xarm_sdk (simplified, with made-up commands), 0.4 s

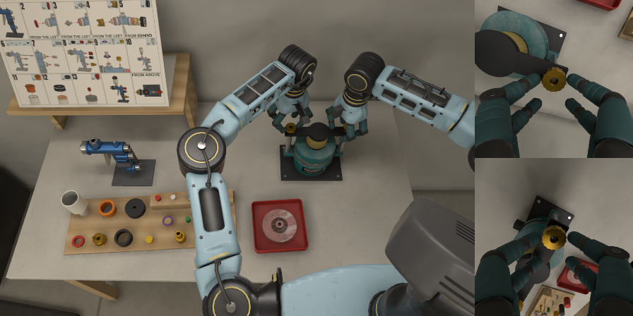R 544 -39 205, 0 0 -100, -88 -47 0, 32, tips 18 -24 131, 19 24 131, -19 24 131, -19 -24 131. L 570 106 206, 0 0 -100, -32 95 0, 31, tips 19 23 131, 19 -24 131, -19 -24 131, -19 23 131. Base. Camera -10 200 1032, 49 5 -87, 2 -100 -4
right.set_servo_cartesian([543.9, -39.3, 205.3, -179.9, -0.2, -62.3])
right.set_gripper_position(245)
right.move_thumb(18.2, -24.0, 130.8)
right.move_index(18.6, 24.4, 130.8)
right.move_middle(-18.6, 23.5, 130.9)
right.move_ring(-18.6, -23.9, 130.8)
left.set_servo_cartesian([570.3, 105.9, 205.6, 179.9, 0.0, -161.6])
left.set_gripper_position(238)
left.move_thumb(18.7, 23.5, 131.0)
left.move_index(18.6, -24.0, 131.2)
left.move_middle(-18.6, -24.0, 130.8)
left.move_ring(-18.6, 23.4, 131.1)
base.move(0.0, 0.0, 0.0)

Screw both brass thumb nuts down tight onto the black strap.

right.set_servo_cartesian([540.4, -40.8, 205.6, -180.0, -0.2, -50.4])
right.set_gripper_position(69)
right.move_thumb(18.3, -7.3, 125.4)
right.move_index(18.6, -1.2, 121.6)
right.move_middle(-18.6, -0.9, 121.8)
right.move_ring(-18.6, 0.6, 121.7)
left.set_servo_cartesian([568.7, 109.4, 205.9, 179.9, -0.1, -149.7])
left.set_gripper_position(219)
left.move_thumb(18.3, 23.1, 130.8)
left.move_index(18.6, -22.6, 131.0)
left.move_middle(-18.6, -17.0, 130.5)
left.move_ring(-18.6, 16.4, 131.0)
